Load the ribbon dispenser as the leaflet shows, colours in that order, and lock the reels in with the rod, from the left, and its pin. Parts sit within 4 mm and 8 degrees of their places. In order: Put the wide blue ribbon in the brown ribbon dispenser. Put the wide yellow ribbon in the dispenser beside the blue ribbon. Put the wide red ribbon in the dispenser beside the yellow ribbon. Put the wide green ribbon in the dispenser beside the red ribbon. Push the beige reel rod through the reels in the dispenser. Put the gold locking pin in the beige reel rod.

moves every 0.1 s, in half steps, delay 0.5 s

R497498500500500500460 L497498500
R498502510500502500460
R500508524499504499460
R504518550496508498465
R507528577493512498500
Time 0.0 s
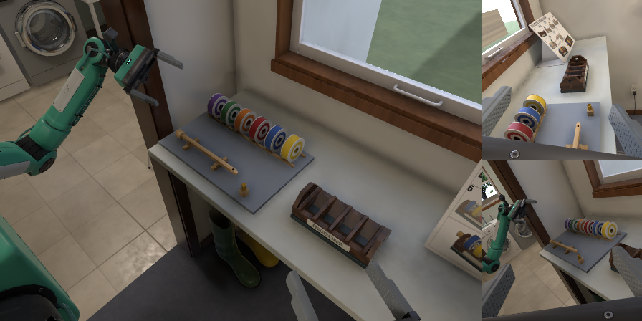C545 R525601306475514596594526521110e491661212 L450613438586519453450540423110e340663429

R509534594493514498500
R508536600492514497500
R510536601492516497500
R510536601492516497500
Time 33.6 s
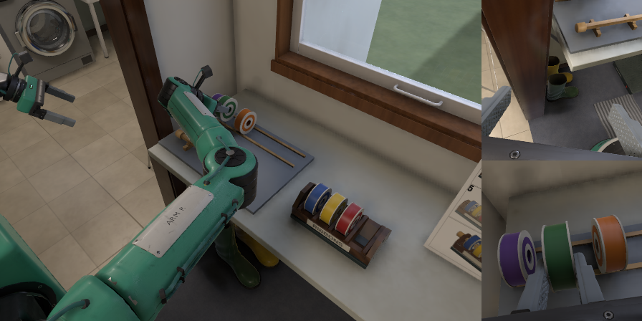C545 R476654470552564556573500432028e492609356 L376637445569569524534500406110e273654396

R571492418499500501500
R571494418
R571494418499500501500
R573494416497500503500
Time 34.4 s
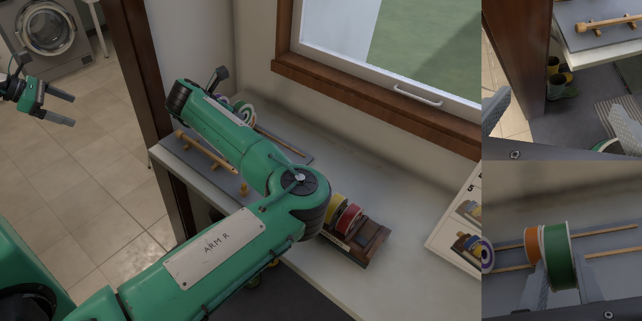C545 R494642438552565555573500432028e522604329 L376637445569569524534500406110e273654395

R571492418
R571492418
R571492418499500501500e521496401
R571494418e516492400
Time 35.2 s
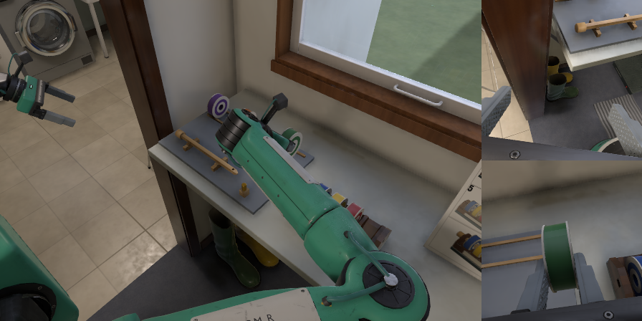C545 R524640404550567554573500432028e539602288 L377637445569569524534500406110e273654395

R570494419
R569492418e485492408
R570496419499500501500
R564504424
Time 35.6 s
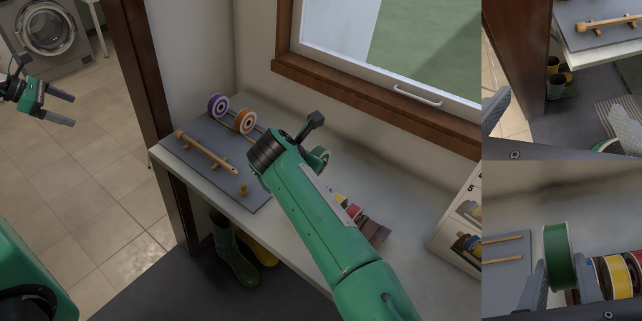C545 R539638387550568553573500431028e540601266 L377637445569569524534500406110e273654396

R547532445
R527556468
R512556487
R503540495
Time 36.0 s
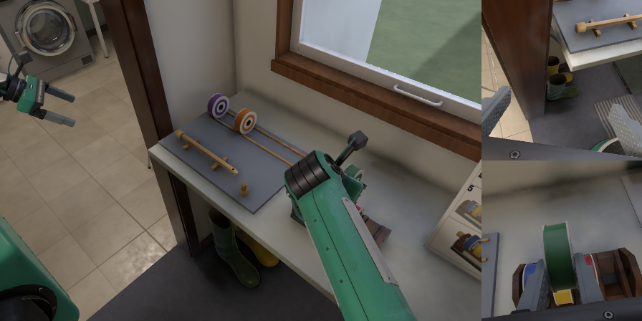C545 R554637370549569553573500432028e537600246 L377636445569569524534500406110e273654396

R497520497
hold
hold
R499498499
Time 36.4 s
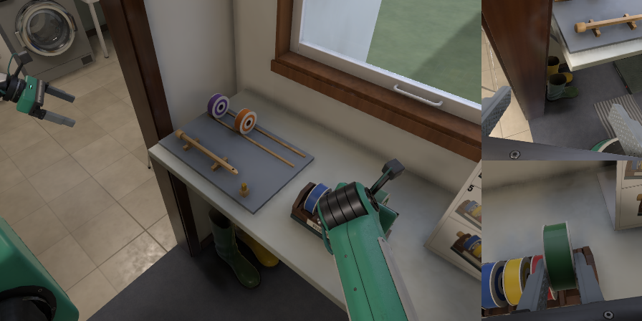C545 R563645360549570553573500432028e534602238 L377636445568569525534500406110e273654396

hold
hold
R497498500
R496498501
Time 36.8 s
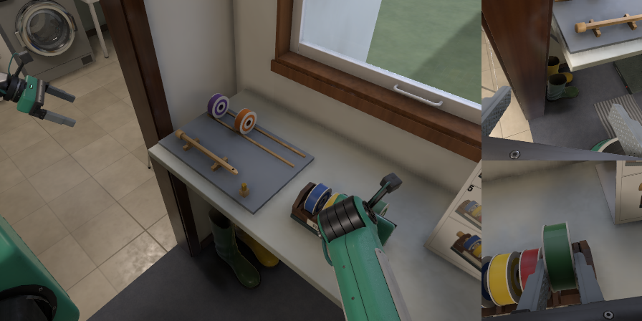C545 R563649360549570553573500432028e534603238 L377636445568569524534500406110e273654396

hold
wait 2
R499510499
R497522497
R497534497
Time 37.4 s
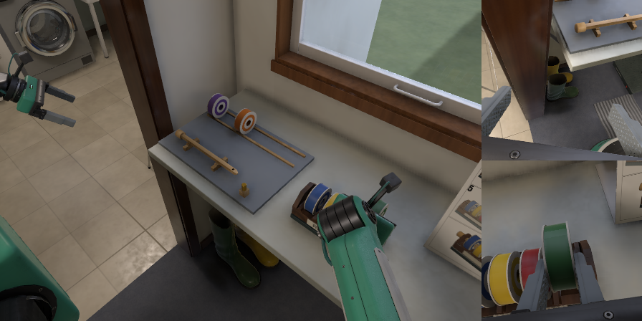C545 R563649360549570553573500432028e534603238 L377637445568569524534500406110e273654396

R499538499e502502509
R499540499e502504509
R499536499
R499532496
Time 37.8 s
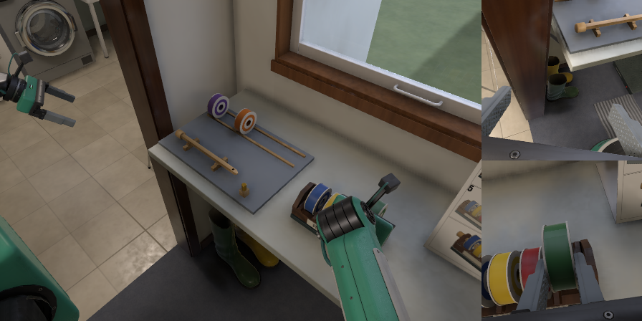C545 R563652360549570553573500432028e534604238 L377637445568569524534500406110e273654396

R500524497
hold
R499502499
hold
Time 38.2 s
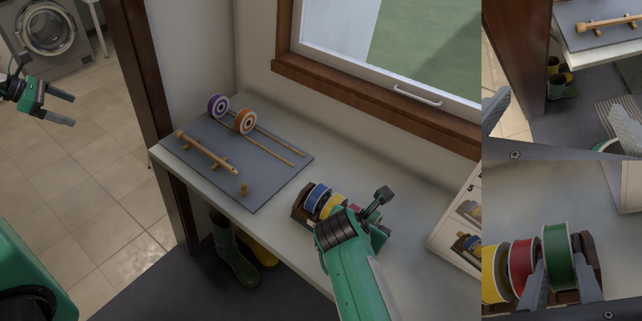C545 R563660360549570553573501432028e534605239 L377637445568569524534500406110e273654396

hold
R499500499500500500510
R499500499500500500506
hold
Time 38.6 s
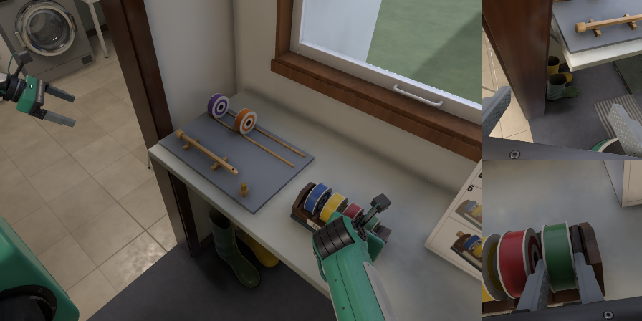C545 R563664360549570553573501432028e534606239 L377637445568569524534500406110e273654396

hold
R495490494
R487478485
R470462473500502500500
R450444462500504503500
